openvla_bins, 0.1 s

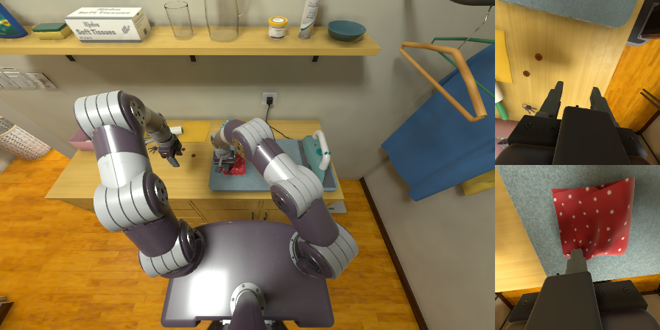R -107 16 852, 1 53 85, 100 -2 1, 0. L -327 -28 768, 0 53 85, 0 85 -53, 54. Base. Head 0 57. Camera 1674, 0 -54 -84

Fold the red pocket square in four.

131 125 122 128 128 128 54 128 128 128 128 128 128 146 128 128 128 128 128
